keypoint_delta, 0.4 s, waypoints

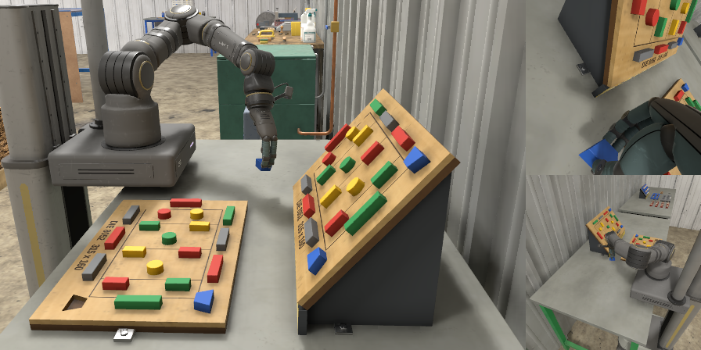R 4 351 1061, -7 98 17, 18 18 -97, 18, tips 13 24 104, 17 55 105, 3 56 105. Base. Camera 433, 0 34 94, 100 1 0

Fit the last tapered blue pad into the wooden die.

R469502335467497482479495518t501514496i500492497m500496499 B500500500
